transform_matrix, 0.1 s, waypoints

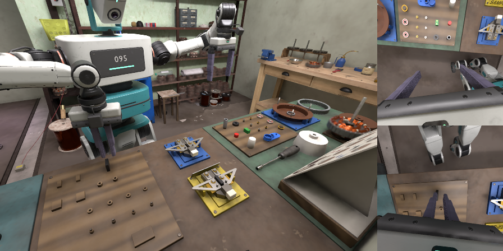R 326 -170 62, 0 1 -100, 42 91 1, 20. L 315 401 219, 0 0 -100, 0 -100 0, 128. Base. Camera 832 -282 444, -62 59 -52, 68 74 2
right matrix: -0.905 0.425 0.003 0.326 0.425 0.905 0.007 -0.170 0.000 0.007 -1.000 0.062; gripper: 0.020
left matrix: 1.000 0.000 0.000 0.315 0.000 -1.000 -0.002 0.401 0.000 0.002 -1.000 0.219; gripper: 0.128
base: 0.000 0.000 0.000

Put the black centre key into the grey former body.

right matrix: -0.919 0.395 0.000 0.326 0.395 0.919 0.001 -0.176 0.001 0.001 -1.000 0.056
left matrix: 1.000 0.000 0.000 0.316 0.000 -1.000 0.000 0.401 0.000 0.000 -1.000 0.218
base: -0.001 0.000 0.000
